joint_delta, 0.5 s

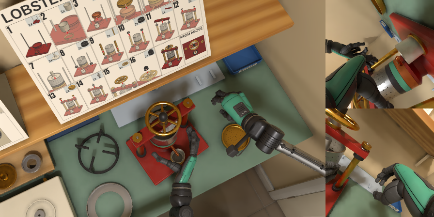R joints 33 72 -19 116 42 -53 41, 580 -340 179, 40 -1 -92, 92 -1 40, 21, tips 15 29 125, 24 65 125, 6 65 125, -10 40 66, -22 39 59. L joints 90 11 -110 97 -25 -57 24, 572 -152 143, 100 4 0, -4 100 -1, 96, tips 15 20 119, 21 -114 120, 4 -115 120, -12 -115 117, -29 -112 96. Torso joints 229. Base. Camera 384 9 1191, 27 -18 -95, -54 -84 1

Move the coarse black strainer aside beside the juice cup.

R499500499499499501500499t500500500i499500500m500500500r500500501l500500499 L498488510401480585538500t500495503i500508504m500505503r500505503l500505504 T501
